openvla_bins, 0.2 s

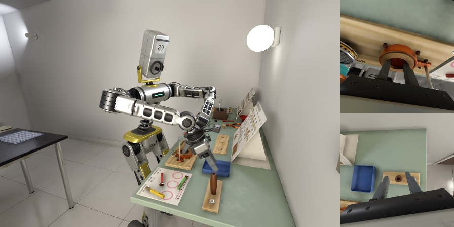R 172 198 659, 54 83 16, -12 26 -96, 45. L 89 217 996, -39 83 40, -37 25 -89, 34. Base. Camera 1314, -5 -97 -26

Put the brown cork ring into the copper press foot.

128 128 128 128 128 128 104 128 135 130 128 128 128 112 128 128 128
